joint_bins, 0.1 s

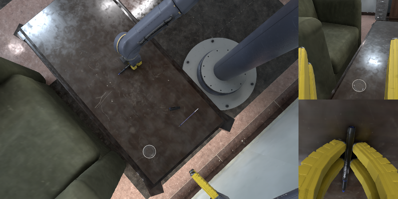R joints 31 -4 -13 30 24 -72 9, 578 -145 3, 0 0 -100, -38 93 0, 8. L joints -1 34 3 72 -68 65 -120, 557 415 299, 74 -67 -7, -67 -74 4, 110. Camera 579 149 982, -2 -9 -100, -95 31 -1

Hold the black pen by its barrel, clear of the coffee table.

127 128 129 132 128 125 129 13 128 128 125 130 127 127 131 162
